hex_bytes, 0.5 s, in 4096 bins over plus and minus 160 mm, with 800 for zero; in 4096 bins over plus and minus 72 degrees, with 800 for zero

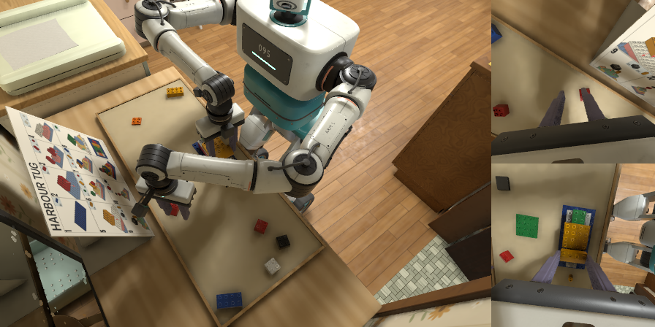R -54 728 507, -1 100 0, 82 0 57, 63. L -173 745 310, 0 100 0, -97 0 25, 42. Base. Camera 816, 2 84 54, 100 -2 0

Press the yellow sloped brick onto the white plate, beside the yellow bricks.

7F28008B0800800800967800800800800800800ACE800800800
